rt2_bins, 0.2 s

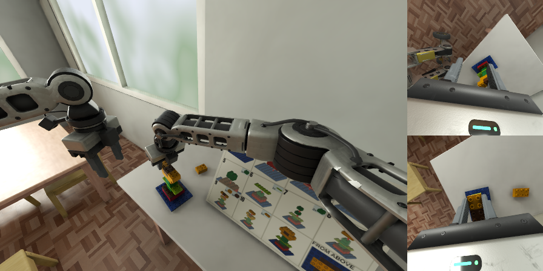R 486 191 878, 26 27 -93, 73 -68 0, 30. L 382 292 969, 1 0 -100, 100 -5 1, 55. Base. Camera 128 10 1258, 82 9 -56, 11 -99 0

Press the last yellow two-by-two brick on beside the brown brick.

0 128 128 128 128 127 128 125 128 128 128 128 128 128 127 128 128 128
